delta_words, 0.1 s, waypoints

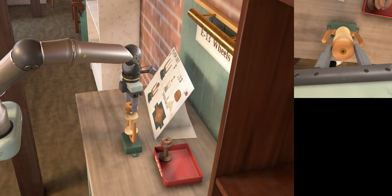R -43 747 1116, 0 100 0, 44 0 -90, 51. Camera 957, 1 54 84, 100 -3 0

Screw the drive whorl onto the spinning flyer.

R right 1 down 5 near 2 tipaway 0 close 12
